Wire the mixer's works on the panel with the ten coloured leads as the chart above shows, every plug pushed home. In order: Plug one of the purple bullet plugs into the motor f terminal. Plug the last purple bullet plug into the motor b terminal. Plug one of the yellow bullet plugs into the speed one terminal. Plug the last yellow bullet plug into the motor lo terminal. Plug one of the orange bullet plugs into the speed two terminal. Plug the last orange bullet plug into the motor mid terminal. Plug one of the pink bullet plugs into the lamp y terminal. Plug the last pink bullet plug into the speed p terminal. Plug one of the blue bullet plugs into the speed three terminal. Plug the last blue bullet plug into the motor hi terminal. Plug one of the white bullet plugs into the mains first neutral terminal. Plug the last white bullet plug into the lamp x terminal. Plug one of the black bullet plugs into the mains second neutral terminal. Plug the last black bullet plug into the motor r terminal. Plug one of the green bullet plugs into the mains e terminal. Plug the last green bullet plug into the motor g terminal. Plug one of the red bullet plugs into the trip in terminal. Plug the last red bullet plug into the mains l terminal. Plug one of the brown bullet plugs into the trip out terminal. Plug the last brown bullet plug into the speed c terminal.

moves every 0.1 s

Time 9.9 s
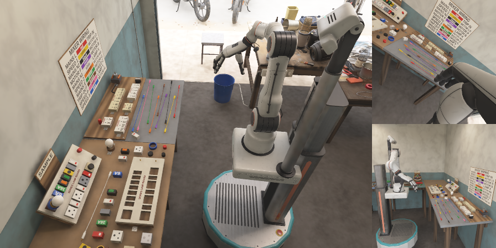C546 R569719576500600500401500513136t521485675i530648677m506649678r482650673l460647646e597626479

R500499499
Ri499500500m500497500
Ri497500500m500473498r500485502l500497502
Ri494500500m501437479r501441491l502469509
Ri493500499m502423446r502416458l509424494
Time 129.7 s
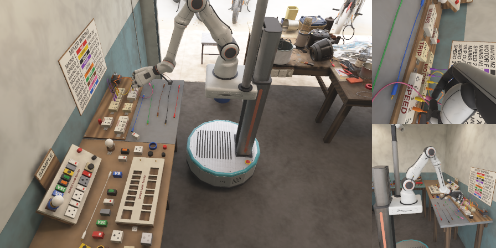C546 R416760603443560557430500429000t525553655i526577658m509564588r485561580l469560572e516623597

hold
hold
hold
hold
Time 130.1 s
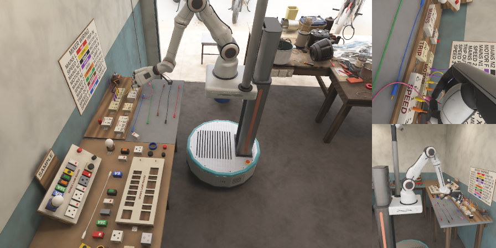C546 R416760603443560557430500429000t525553655i526577658m509564588r485561580l469560572e516623597

hold
hold
hold
hold
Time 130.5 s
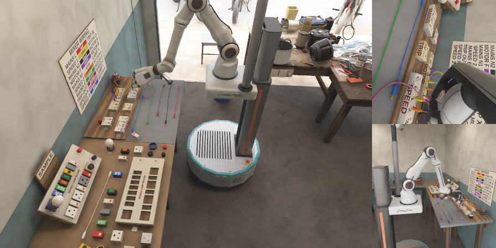C546 R416760603443560557430500429000t525553655i526577658m509564588r485561580l469560572e516623597

hold
hold
hold
hold
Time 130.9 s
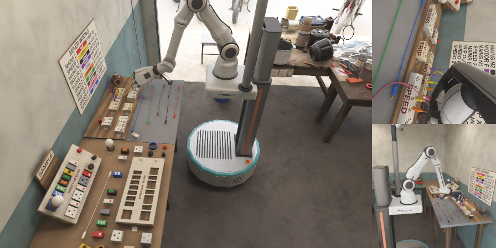C546 R416760603443560557430500429000t525553655i526577658m509564588r485561580l469560572e516623597

hold
hold
hold
hold
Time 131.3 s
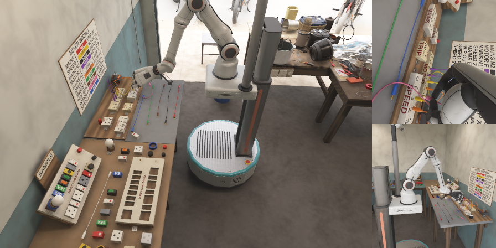C546 R416760603443560557430500429000t525553655i526577658m509564588r485561580l469560572e516623597

hold
hold
hold
hold
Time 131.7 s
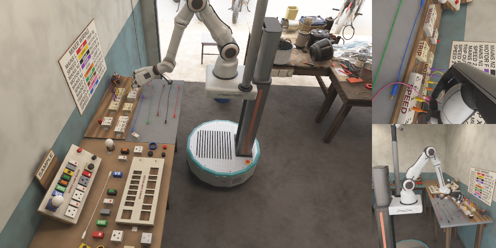C546 R416760603443560557430500429000t525553655i526577658m509564588r485561580l469560572e516623597

hold
hold
hold
hold
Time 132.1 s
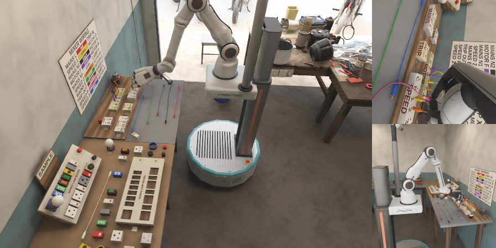C546 R416760603443560557430500429000t525553655i526577658m509564588r485561580l469560572e516623597

hold
hold
hold
hold
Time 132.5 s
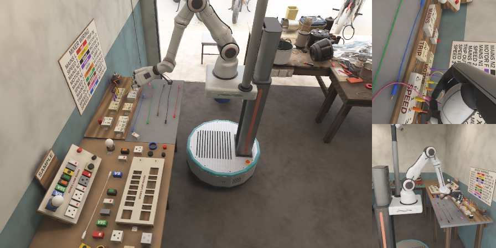C546 R416760603443560557430500429000t525553655i526577658m509564588r485561580l469560572e516623597

R507494492
R514487483
R522479471
R527476463t500508496
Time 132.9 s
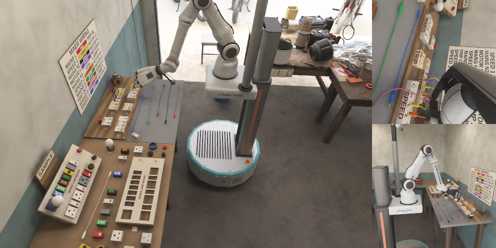C546 R423754594443560556430500429000t525553655i526577658m509564588r485561580l469560572e522619594

R530473457t500509495i502491494
R532471455t500511495i502489494
R532470455t501512494i503488493
R531471456t501514493i503486492
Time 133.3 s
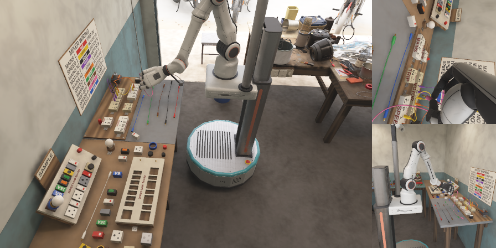C546 R436741574443559556430499429000t524554655i527577658m509564588r485561580l469560572e540612589

R532472456t501515492i503485491
R532471456t501516492
R531471455
R531471454
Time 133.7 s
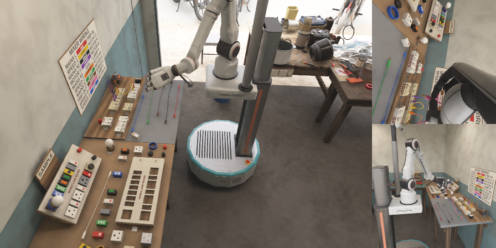C546 R450729554442560556430499429000t525554655i527577658m509564588r485561580l469560572e554609591

R530472454
R530472454499500498500
R527473452
R520479454499500497500
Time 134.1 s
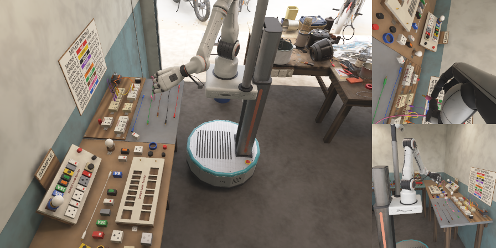C546 R462717533443561555430499428000t525554655i527577658m509564588r485561580l469560572e560608592

R494503471498497496500
R467525491497493496500
R455534503497490497500
R457532506497488499500
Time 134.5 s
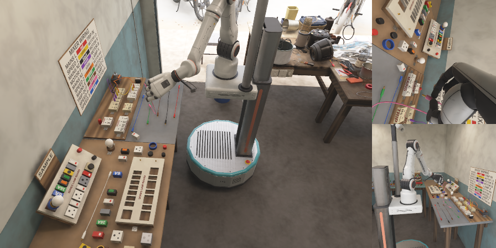C546 R451725528442565549436501423000t524554655i528577658m509564588r485561580l469560572e553610584

R462529506497488499500
R466526506498488499500
R467523505498488500500
R468523505498488500500
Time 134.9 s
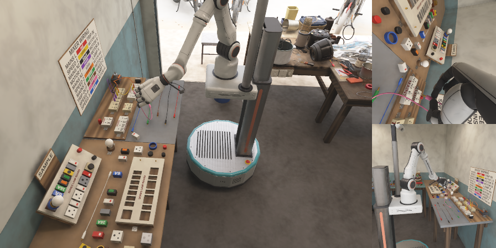C546 R433739529435566537452501412000t524554655i528577658m509564588r485561580l469560572e541614580

R468522506499489500500
R466521506499489501500
R467519505499488501500
R466518505499487500500
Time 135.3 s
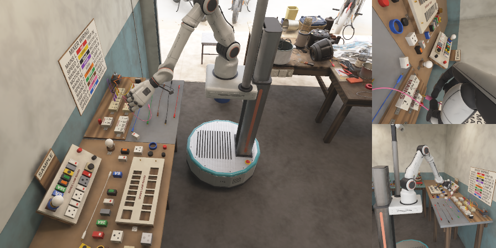C546 R418748530429566526467501406000t524554655i528577658m509564588r485561580l469560572e528620579

R466516506499488500500
R464516507499488500500
R461514506499488500500t503515492
R458513507499488500500
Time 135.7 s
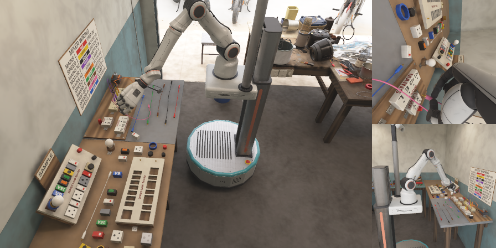C546 R401754532426566513484502401000t524554655i528577658m509564588r485561580l469560572e514628581

R453512507499490500500
R446512508499494500500
R447515507
R454519506499499501500
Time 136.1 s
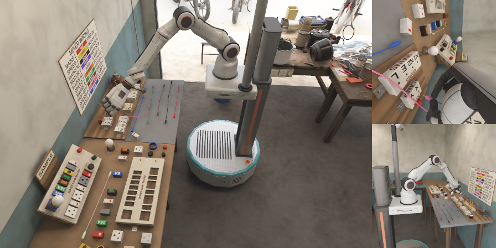C546 R378761534426567508491502400000t524554655i528577658m509564588r485561580l469560572e500641583

R470520505
R485519504
R495513502
hold
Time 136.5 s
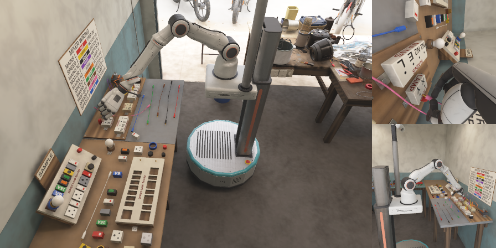C546 R372768535425566507491501400000t524554655i528577658m509564588r485561580l469560572e493651583

Rt503511494i501489493
R501499502t502507496i500492495
Ri500492496
hold
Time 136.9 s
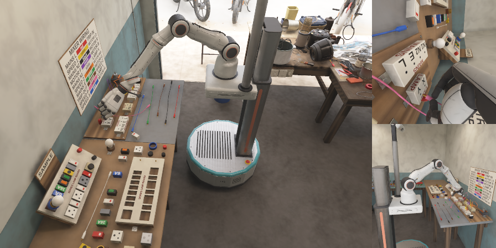C546 R372768535425566507491501400000t524553655i526577657m509564588r485561580l469560572e493652583

hold
R499502499
R496504498
R496504498
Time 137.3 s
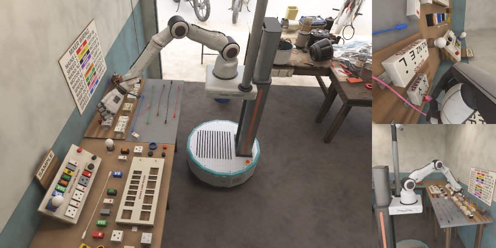C546 R370770534425566507491501400000t524553655i526577658m509564588r485561580l469560572e492653582

R496502499
R498502500
R499502500
R501502501t503509496
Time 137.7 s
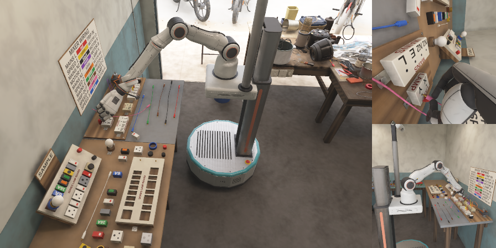C546 R369771534425566507491501400000t524553655i526577658m509564588r485561580l469560572e491655582

R504502503t503511495i502490495
R505501503t503512494i502489494
R505501503t503513493i503488493
R506501502500500501500t503515493i503486492
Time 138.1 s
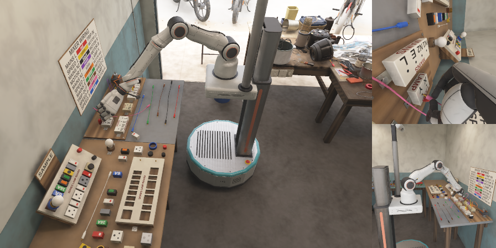C546 R370770534425566507491501400000t524553655i526577657m509564588r485561580l469560572e491654582

R507501501499500503500t503516492i503485491
R507500500499500505500
R507500500499500506500
R508500500499500506500
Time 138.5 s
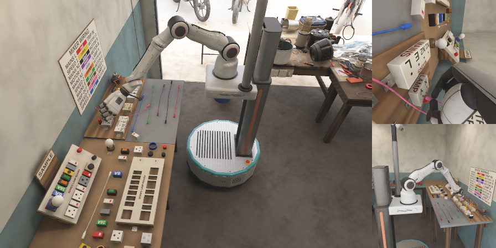C546 R372770534421561506491499400000t524554655i527577658m509564588r485561580l469560572e492653582

R508500500499500506500
R507500500499500505500
R507500501499500503500
R505500501
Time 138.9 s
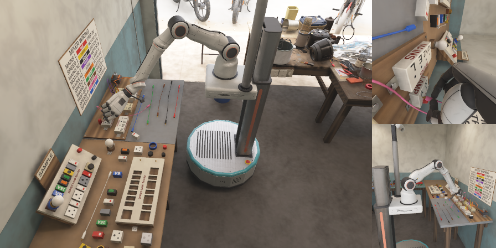C546 R374770534417555505492496400000t524554655i527577658m509564588r485561580l469560572e492653582

hold
Rt504514493i502486492
Rt503510495i501490494
Rt503508496i500492495
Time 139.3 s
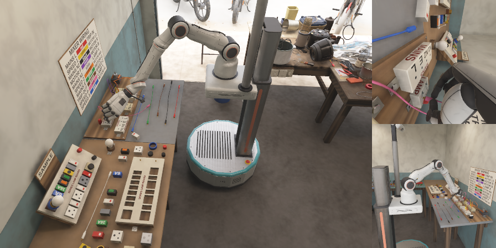C546 R374770534417555505492496400000t524553655i528577658m509564588r485561580l469560572e492653582

Rt503510495i501491494
Rt503508496i501492496
hold
Rt502510495i501491495m500500501
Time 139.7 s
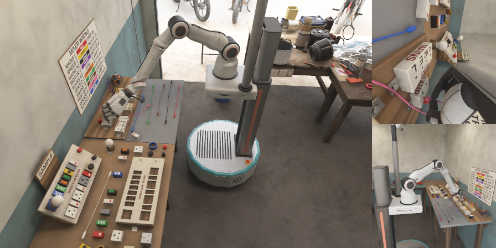C546 R374770534417555505492497400000t525553655i526577658m509564588r485561580l469560572e492653582

R501499500t503514493i502487492
R502500500t503516492i503486491
R502502500
R502505500t504519490i504483489
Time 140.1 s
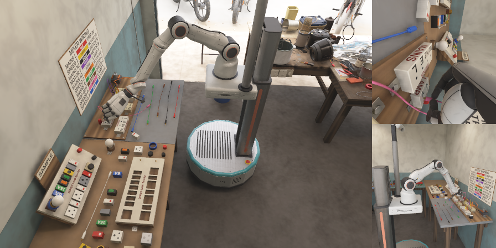C546 R375770534417555505491496400000t524553655i526577658m509564589r485561580l469560572e492653582

R502507501t505521488i505480487
R503509501t506524486i505477485
R503510502t506527484i506475483
R504509502t506530482i506473480
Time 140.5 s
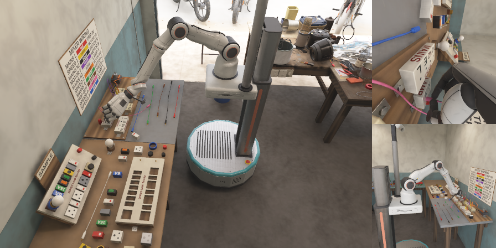C546 R375773534416555505492496400000t524554655i526577658m509564589r485561580l469560572e491655581

R504510502t507531481i507471479
R505511503
R504511503t506530481
hold
R503511502
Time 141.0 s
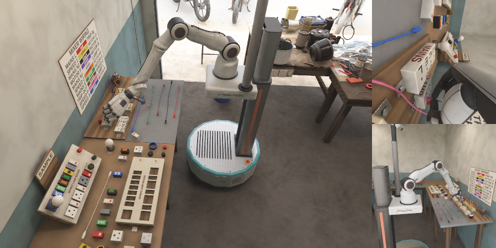C546 R375773534416554505492496400000t523554655i526578658m509564589r485561580l469560572e491655581

R503511502500500499500
hold
hold
R501505502t505523487i505477485
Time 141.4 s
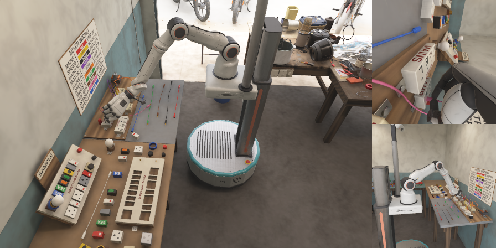C546 R375773534416554504492495400000t523554655i526578658m509564589r485561580l469560572e491655582

R500501501t502508496i502491495
R500500501t500499500i500501500
R502499501t500499500
R510496501t500498500i500503500
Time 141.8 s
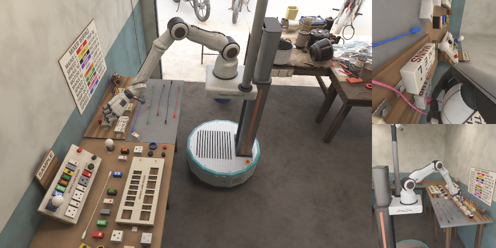C546 R375773534417555505492496400000t523553655i526578658m509564589r485561580l469560572e491655582

R521490501t500497500i499503500
R535479500t500494500i499507500m500499502r500499502l500499502
R547471499t501493500i499508499m500499508r500500505l500500504
R553467498t501496500m500497510r500499506l500498505
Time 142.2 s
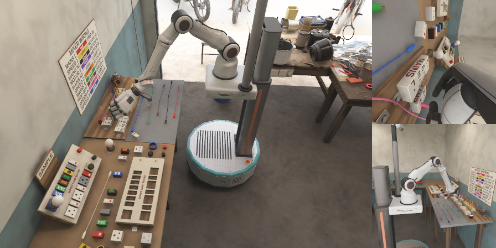C546 R389765533416555504492496400005t523547655i525585658m509563592r485560582l468559574e499643581

R552467499500499500500m500498510r500499504l502497508
R551469500500490500500t501500500m500500508r501496506
R548472502500480500500r500498507l501500504
R539479504500475499500m500501503r500498506l500500503
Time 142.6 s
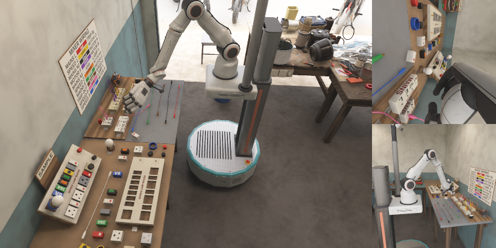C546 R412752532416554491507496400008t524546655i525588657m509562603r486557590l470556582e513627586

R529487504501473499500m499500502
R524492505501471498500r500500502
R521494506501470496500i500499500l501499501
R519495507504470493500
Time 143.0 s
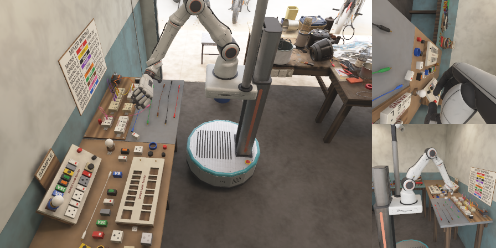C546 R424748532427555459547497412008t524546655i525588657m508561605r486557593l469556584e512626595

R517496508507471490500
R514497509511473487500
R512498511516475486500
R511498512520478485500
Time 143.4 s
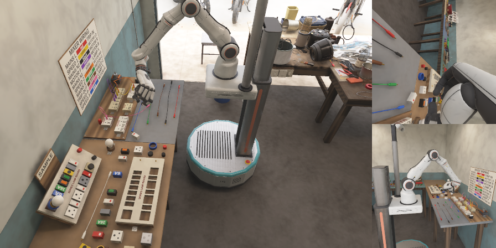C546 R432747535459573446578498438008t524546655i525588657m508561605r486557594l470555584e507630596

R509499514523483485500
R507500517526489485500
R505500520528495485500
R504502522529499486500
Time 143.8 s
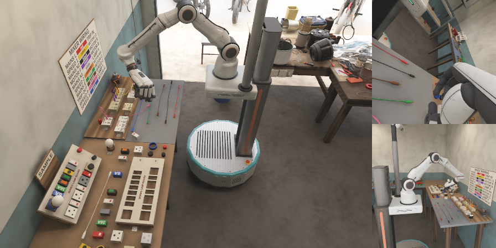C546 R436749543486595472588498452008t524546655i525588657m508561605r486557594l470555584e502637590

R502504525529500486500
R500508527527500487500
R499512529524500489500
R499516525517500493500
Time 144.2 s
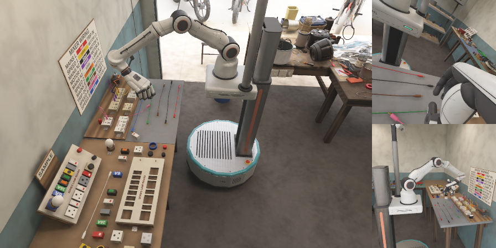C546 R438752555504600506588500452008t524546655i525588657m508561605r486557594l470555584e494648584

R500517516509500497500
R501512509
R500505504
hold
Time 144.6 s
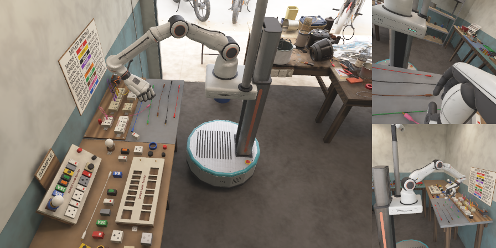C546 R438758561509598518587501452008t524546655i525588657m508561605r486557594l470555584e491653584

hold
R501500501
R497506505500502500500
R492512510500506499500
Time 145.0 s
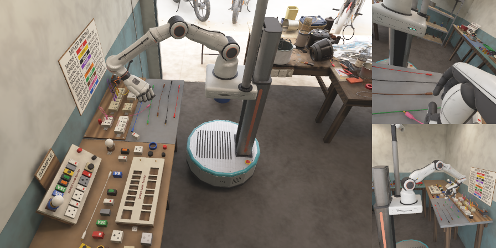C546 R437759562509598518587501451008t524546655i525588657m508561605r486557594l470555584e491654584

R489515513502515498500
R489514513503523498500
R489514512503527498500
R490513512503528498500
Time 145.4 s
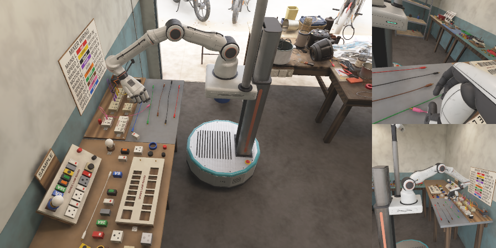C546 R432767568520596517564500423008t524546655i525588657m508561605r486557594l470555584e486661590

R490514513502526498500
R489514514501521498500
R490514512500512499500
R492512510500504500500
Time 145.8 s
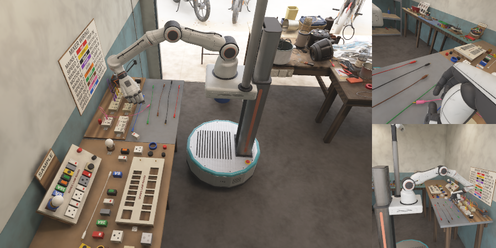C546 R427773573528595512542500409008t524546655i525588657m508561605r486557594l470555584e483666597

R496506506
hold
R501499501
R501499500500500501500
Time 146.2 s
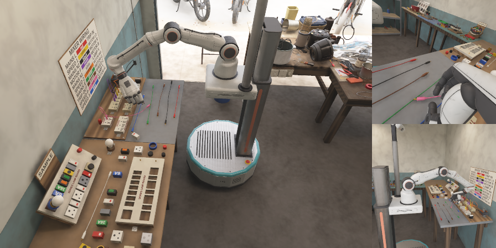C546 R426774574527595513542500409008t524546655i525588657m508561605r486557594l470555584e483668598

hold
R501499501
R503501501
R508507501
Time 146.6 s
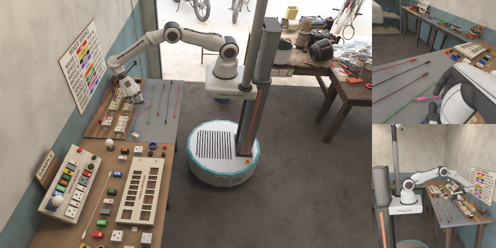C546 R427775574527596513541500409008t524546655i525588657m508561605r486557594l470555584e483668598

R514514501
R517521500
R517526500
R511524501
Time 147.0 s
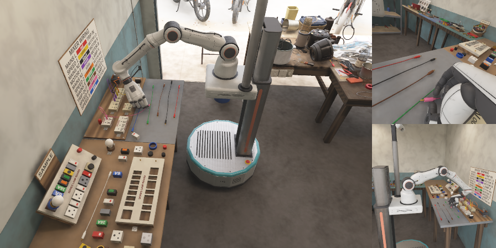C546 R434785574527595513542500409008t524546655i525588657m508561605r486557594l470555584e483667598

R505517501
R502508501
hold
hold
R501501500
